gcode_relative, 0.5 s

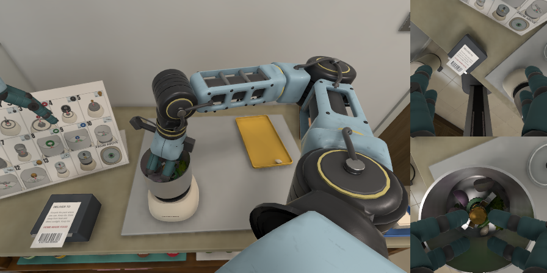R 382 -210 195, 18 9 -98, 44 -90 0, 19, tips 19 -18 109, 19 18 109, -19 18 109, -19 -18 109. L 577 0 332, 0 0 -100, 0 -100 0, 112, tips 19 66 131, 19 -66 131, -19 -66 131, -19 66 131. Base. Head -46 46. Camera 110 -60 608, 47 -50 -72, -72 -69 0

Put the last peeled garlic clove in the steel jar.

T1 G91 G1 X-5.7 Y-12.0 Z20.1 A0.4 B1.5 C-6.1 S23.8
T1 M100 (thumb) 0.0 -1.9 0.1
T1 M100 (index) 0.0 2.6 0.3
T1 M100 (middle) 0.0 2.5 0.0
T1 M100 (ring) 0.0 -2.5 -0.5
